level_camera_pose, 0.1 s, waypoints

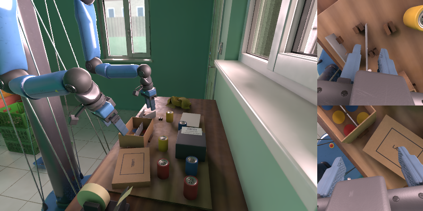R -166 313 554, 31 88 35, 74 0 -67, 94. L -50 389 917, 13 98 13, 60 3 -80, 33. Base. Camera 1282, 0 38 92, 100 1 0
R458578389531588535574500433094 L488597479513598513560503420033 B500500500

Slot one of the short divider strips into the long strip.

R459578389532588535574500432094 L489600483514598515573500432033
